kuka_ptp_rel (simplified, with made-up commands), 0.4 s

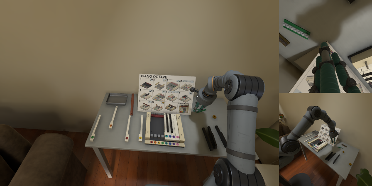R joints 48 -40 43 88 -10 39 68, 661 -185 109, 26 -4 -96, -96 -7 -26, 26. Torso joints 738. Base. Camera 24 176 799, 74 6 -67, 8 -100 0

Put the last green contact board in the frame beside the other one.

PTP_REL {A1 -10.07, A2 14.69, A3 9.02, A4 -16.98, A5 -14.32, A6 6.52, A7 37.52}
